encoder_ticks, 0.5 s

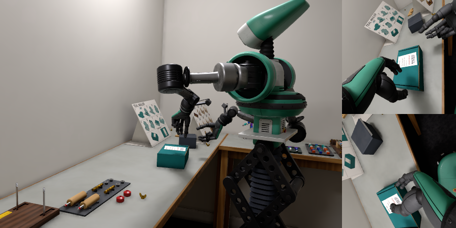R joints -27 14 -6 139 2 -66 152, 391 -187 951, 85 45 -27, -1 -50 -86, 50, tips 15 14 124, 24 79 126, 7 79 125, -10 40 66, -21 39 60. L joints 89 46 -107 127 44 -52 61, 388 22 980, 1 -2 -100, -79 61 -2, 50, tips 15 -14 124, 23 -79 125, 6 -79 125, -10 -40 66, -21 -39 59. Torso joints 354. Base. Camera -356 1412 1292, 50 -85 -14, -86 -51 5
1741,2208,1982,3628,2076,1293,3776,50,15,14,124,24,79,126,7,79,125,-10,40,66,-21,39,60,3063,2571,830,3488,2543,1459,2738,50,15,-14,124,23,-79,125,6,-79,125,-10,-40,66,-21,-39,59,354,0,0,2048

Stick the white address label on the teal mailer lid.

done
